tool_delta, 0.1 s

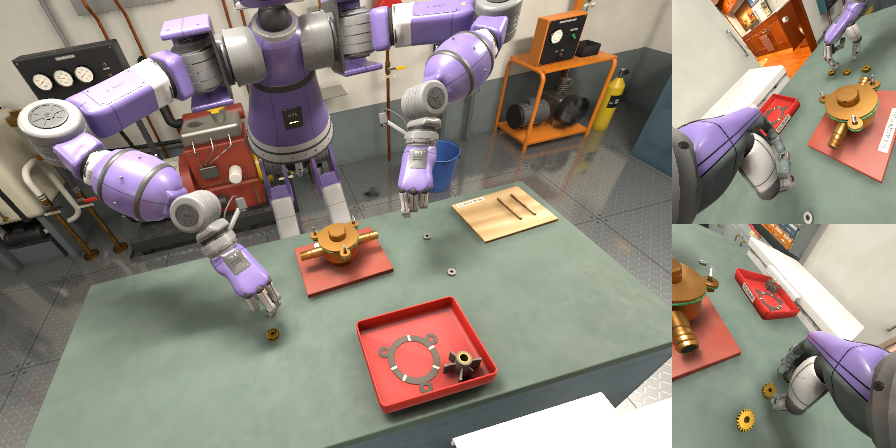R -212 554 413, 0 100 0, 70 0 -72, 30, tips 15 24 124, 24 70 125, 6 69 125, -10 40 66. L 101 479 565, 0 100 1, 25 -1 97, 5, tips 18 -32 107, 18 -60 108, 6 -45 64, -10 -42 58. Base. Camera 607, -8 66 75, 99 12 0

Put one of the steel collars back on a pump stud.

R500500500500500500501t500500500i500500500m500500500r500500500 L522497500500500481495t500497499i501504498m500500500r500501501 B500500500
